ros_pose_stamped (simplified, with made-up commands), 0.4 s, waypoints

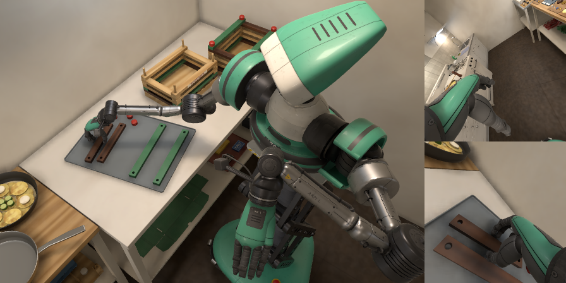R 408 -697 26, 0 0 -100, 56 -83 -1, 40, tips 15 19 124, 24 74 126, 6 74 126, -10 40 66, -21 39 60. L 409 198 451, 0 1 -100, -87 -50 0, 96, tips 15 12 123, 21 -106 124, 4 -106 125, -13 -107 122, -28 -104 102. Base. Camera 674 420 1244, -40 -49 -77, -76 65 -3
right_pose: {position: {x: 0.4083, y: -0.6970, z: 0.0262}, orientation: {x: -0.956, y: -0.295, z: 0.002, w: 0.002}}
right_gripper: {position: 0.0398}
right_thumb: {thumb_x: 0.0148, thumb_y: 0.0194, thumb_z: 0.1243}
right_index: {index_x: 0.0240, index_y: 0.0742, index_z: 0.1255}
right_middle: {middle_x: 0.0062, middle_y: 0.0743, middle_z: 0.1255}
right_ring: {ring_x: -0.0097, ring_y: 0.0404, ring_z: 0.0661}
right_little: {little_x: -0.0212, little_y: 0.0389, little_z: 0.0600}
left_pose: {position: {x: 0.4086, y: 0.1980, z: 0.4507}, orientation: {x: -0.865, y: 0.502, z: 0.003, w: 0.005}}
left_gripper: {position: 0.0960}
left_thumb: {thumb_x: 0.0151, thumb_y: 0.0120, thumb_z: 0.1231}
left_index: {index_x: 0.0211, index_y: -0.1057, index_z: 0.1242}
left_middle: {middle_x: 0.0040, middle_y: -0.1063, middle_z: 0.1253}
left_ring: {ring_x: -0.0125, ring_y: -0.1069, ring_z: 0.1216}
left_little: {little_x: -0.0281, little_y: -0.1044, little_z: 0.1022}
base: {forward: 0.0000, left: 0.0000, turn_left: 0.000}

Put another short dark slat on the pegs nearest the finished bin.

right_pose: {position: {x: 0.4090, y: -0.6959, z: 0.0214}, orientation: {x: -0.956, y: -0.294, z: 0.002, w: 0.001}}
right_gripper: {position: 0.0391}
right_thumb: {thumb_x: 0.0149, thumb_y: 0.0195, thumb_z: 0.1243}
right_index: {index_x: 0.0240, index_y: 0.0745, index_z: 0.1256}
right_middle: {middle_x: 0.0062, middle_y: 0.0742, middle_z: 0.1256}
right_ring: {ring_x: -0.0097, ring_y: 0.0406, ring_z: 0.0662}
right_little: {little_x: -0.0210, little_y: 0.0390, little_z: 0.0600}
left_pose: {position: {x: 0.4093, y: 0.1985, z: 0.4503}, orientation: {x: -0.864, y: 0.504, z: 0.002, w: 0.002}}
base: {forward: -0.0004, left: -0.0001, turn_left: 0.000}
